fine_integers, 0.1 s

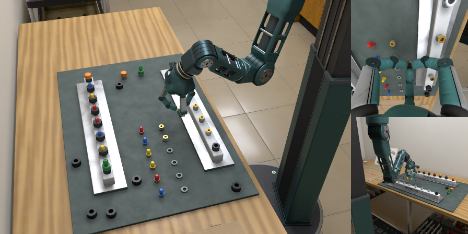R 427 147 962, 1 1 -100, -95 30 -1, 11, tips 0 -14 136, 12 7 136, -12 7 136. Base. Camera 468 1140 1804, -2 -75 -66, -100 3 0
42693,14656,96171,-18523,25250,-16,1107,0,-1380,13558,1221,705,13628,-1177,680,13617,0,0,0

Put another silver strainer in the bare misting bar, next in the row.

40936,9507,96665,-16288,26828,54,0,0,-1222,13405,747,420,13325,-868,474,13417,-8,0,-4
